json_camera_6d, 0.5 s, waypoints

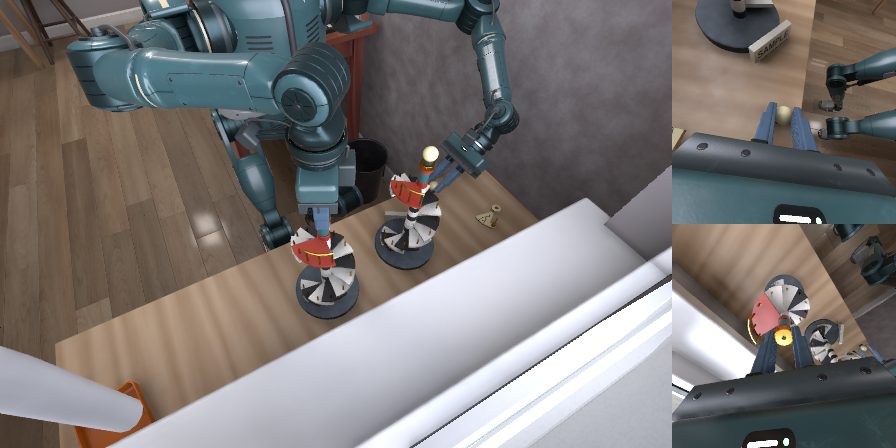R -20 -15 501, 1 57 82, 0 -82 57, 22. L 250 -101 857, -62 68 40, -47 -72 51, 22. Base. Camera 677, -1 -57 -82
{"right": {"position": [-0.020, -0.015, 0.501], "rotation": [-1.000, 0.004, 0.011, 0.003, -0.821, 0.571], "gripper": 0.022}, "left": {"position": [0.250, -0.101, 0.857], "rotation": [-0.632, -0.125, -0.765, -0.469, -0.724, 0.506], "gripper": 0.022}, "base": [0.000, 0.000, 0.000]}

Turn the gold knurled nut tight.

{"right": {"position": [-0.021, -0.014, 0.503], "rotation": [-1.000, 0.018, 0.001, -0.014, -0.821, 0.571], "gripper": 0.032}, "left": {"position": [0.250, -0.101, 0.857], "rotation": [-0.633, -0.125, -0.764, -0.469, -0.724, 0.506], "gripper": 0.000}, "base": [0.000, 0.000, 0.000]}
